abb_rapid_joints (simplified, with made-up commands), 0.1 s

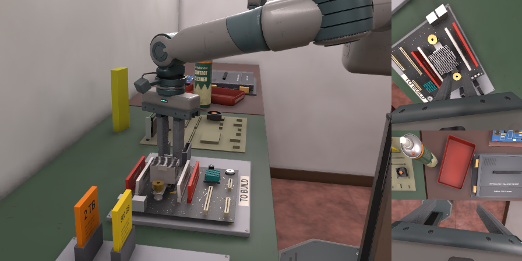R joints 103 59 -86 125 -76 98 -113, 475 -296 271, 0 0 -100, 0 -100 0, 128. L joints 86 75 -102 92 -91 75 -88, 533 576 52, 0 -1 -100, 96 -27 0, 27. Torso joints 789. Base. Camera 265 1342 411, 25 -91 -33, -96 -27 3
T_ROB_R: MoveAbsJ [102.5,59.0,-85.9,124.8,-76.2,98.4,-112.9], v10, fine, tool0;
T_ROB_R: g_MoveTo 128.0;
T_ROB_L: MoveAbsJ [86.3,75.0,-101.6,92.4,-91.3,74.8,-88.0], v10, fine, tool0;
T_ROB_L: g_MoveTo 27.3;
Set_torso [789.4];
Set_base [0.0,0.0,0.0];

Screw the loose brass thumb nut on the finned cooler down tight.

T_ROB_L: MoveAbsJ [85.4,75.2,-100.3,92.5,-91.5,75.0,-54.1], v60, fine, tool0;
Set_base [-0.1,0.0,0.0];
